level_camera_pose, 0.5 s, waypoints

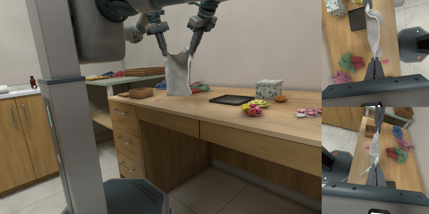R 154 -36 962, -26 77 58, 81 -15 57, 5. L 29 -40 1117, 24 97 -2, -76 17 -63, 3. Base. Camera 962, -2 23 97, 100 9 0
R539491490474577558581485557005 L507490529524597498424517437003 B500500500

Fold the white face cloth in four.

R538491490474577558581485557006 L507490529524597497424517437003
